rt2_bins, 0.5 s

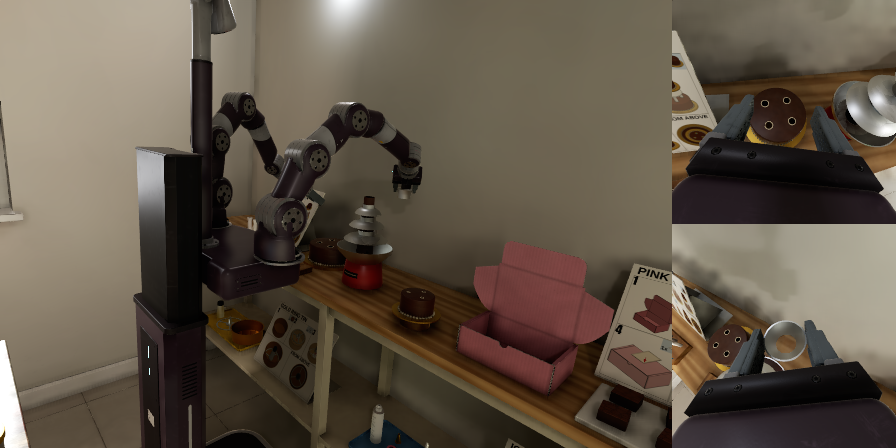R 658 -111 358, 65 52 -56, 63 -78 1, 56. L 526 217 269, 76 -27 -60, -33 -94 0, 80. Base. Camera -521 -994 543, 67 70 -23, 73 -68 7

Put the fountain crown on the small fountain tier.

0 58 161 151 129 128 130 129 128 128 128 128 128 128 37 128 128 128
